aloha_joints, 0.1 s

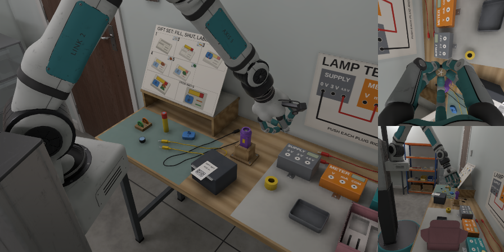R joints 45 32 111 0 6 -148, 503 -442 1040, 37 -37 -86, -14 89 -44, 22, tips 0 -18 146, 17 -6 147, 11 16 146, -12 16 146, -18 -6 146. Torso joints 809. Camera -288 -437 1601, 75 28 -59, 31 -95 -6
[0.785, 0.559, 1.937, 0.001, 0.102, -2.590, 0.14, 0.000, -0.018, 0.146, 0.017, -0.006, 0.147, 0.011, 0.016, 0.146, -0.012, 0.016, 0.146, -0.018, -0.006, 0.146, 0.809]

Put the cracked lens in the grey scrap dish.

[0.874, 0.570, 1.917, 0.012, 0.124, -2.521, 0.05, 0.000, -0.009, 0.142, 0.005, -0.002, 0.141, 0.005, 0.006, 0.140, -0.006, 0.005, 0.140, -0.005, -0.002, 0.139, 0.809]
